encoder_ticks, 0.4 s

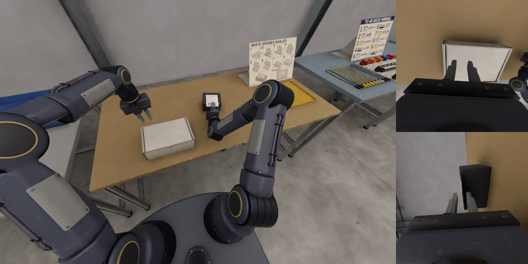R joints 18 47 10 115 7 -75 61, 614 -306 76, 95 -32 -6, -5 2 -100, 21. L joints -11 37 14 72 -21 76 28, 541 76 162, 3 -14 -99, 0 -99 14, 26. Torso joints 395. Base. Head -18 52. Camera 45 -24 622, 58 -19 -79, -31 -95 0
2253,2579,2166,3353,2133,1189,2743,21,1928,2473,2210,2863,1811,2909,2365,26,395,0,0,2048,1843,2640

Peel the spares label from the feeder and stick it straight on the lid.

2253,2579,2167,3354,2133,1189,2743,0,1928,2473,2210,2863,1811,2909,2365,26,395,0,0,2048,1843,2640
